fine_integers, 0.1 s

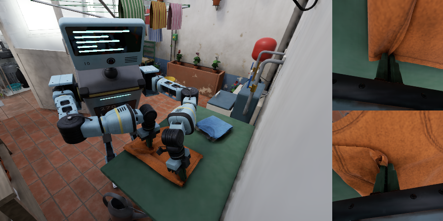R 435 104 804, 0 0 -100, -20 98 0, 3. L 681 170 804, 31 15 -94, -44 90 -1, 3. Base. Camera 988 -85 1409, -74 38 -55, 44 90 3
43480,10383,80417,-3229,31213,37,270,68127,16987,80427,-6358,27246,1045,271,0,0,0

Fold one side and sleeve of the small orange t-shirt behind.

43568,10177,80317,-3225,31216,48,407,68139,16845,80427,-6359,27248,1052,405,0,-1,6
